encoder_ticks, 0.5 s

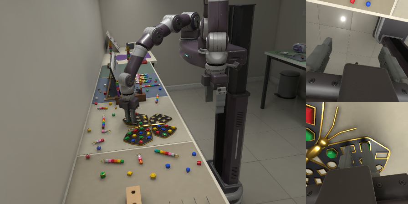R joints -37 89 5 45 0 41 -22, 472 122 29, 0 -1 -100, 86 -51 0, 20. L joints 71 23 24 115 0 18 -72, 161 491 241, 0 0 -100, 0 -100 0, 94. Torso joints 859. Base. Camera 470 1239 599, -10 -91 -40, -99 14 -6
1627,3062,2110,2561,2045,2510,1793,20,2860,2305,2319,3359,2049,2257,1234,94,859,0,0,2048

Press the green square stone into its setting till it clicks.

1628,3055,2115,2568,2049,2506,1789,21,2861,2304,2318,3359,2050,2260,1233,94,858,0,0,2048
